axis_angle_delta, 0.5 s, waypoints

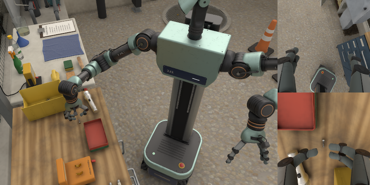R 453 -483 907, 0 0 -100, 75 -66 0, 25, tips 0 -22 129, 12 19 130, -12 20 130. L 433 369 1093, 41 15 -90, 49 -87 8, 126, tips 0 75 145, 12 -74 147, -12 -74 147. Camera 999 166 1948, -61 -30 -74, -43 90 -1

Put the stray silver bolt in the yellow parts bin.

right position: -0.1 -0.1 -1.7; rotation: -0.01 0.01 -1.00 2.8; gripper: 2.4; thumb: 0.0 0.0 0.0; index: 0.0 0.1 0.0; middle: 0.0 0.1 0.0
left position: 0.0 0.0 0.0; rotation: -0.28 -0.96 -0.04 0.1
